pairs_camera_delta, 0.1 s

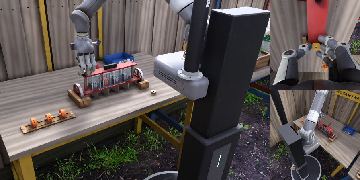R -272 -110 1315, -5 88 47, 57 41 -71, 25, tips 0 -22 175, 30 18 177, 0 27 179, -30 15 177. Base. Camera 719, 4 -88 -47

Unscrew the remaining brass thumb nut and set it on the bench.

position x=+0 y=+1 z=+1 rotation rx=+0.0 ry=-0.3 rz=-0.2 grip=-15 thumb thumb_x=+0 thumb_y=+3 thumb_z=-1 index index_x=+0 index_y=+0 index_z=+0 middle middle_x=+0 middle_y=-9 middle_z=-2 ring ring_x=+0 ring_y=+1 ring_z=+0 | base forward=+0 left=+0 turn_left=+0.0
